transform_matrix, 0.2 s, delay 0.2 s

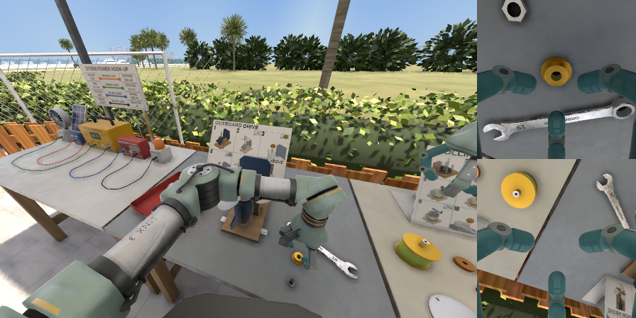R 427 -427 296, 0 0 -100, 29 96 0, 46, tips 0 -31 133, 27 16 133, -26 16 133. L 400 -156 44, 0 0 -100, 45 89 0, 42, tips 0 29 133, 25 -14 132, -25 -14 133. Base. Camera 115 5 535, 85 9 -52, 10 -100 0
right matrix: -0.957 0.289 0.002 0.427 0.289 0.957 0.003 -0.427 -0.001 0.004 -1.000 0.296; gripper: 0.046; thumb: 0.000 -0.031 0.133; index: 0.027 0.016 0.133; middle: -0.026 0.016 0.133
left matrix: -0.894 0.448 -0.001 0.400 0.448 0.894 0.001 -0.156 0.001 0.001 -1.000 0.044; gripper: 0.042; thumb: 0.000 0.029 0.133; index: 0.025 -0.014 0.132; middle: -0.025 -0.014 0.133
base: 0.000 0.000 0.000

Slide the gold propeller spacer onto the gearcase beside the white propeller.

right matrix: -0.957 0.289 0.002 0.427 0.289 0.957 0.003 -0.426 -0.001 0.004 -1.000 0.296; thumb: 0.000 -0.031 0.132; index: 0.026 0.016 0.133; middle: -0.027 0.016 0.132
left matrix: -0.894 0.448 -0.001 0.400 0.448 0.894 0.001 -0.155 0.001 0.001 -1.000 0.033; index: 0.025 -0.014 0.133
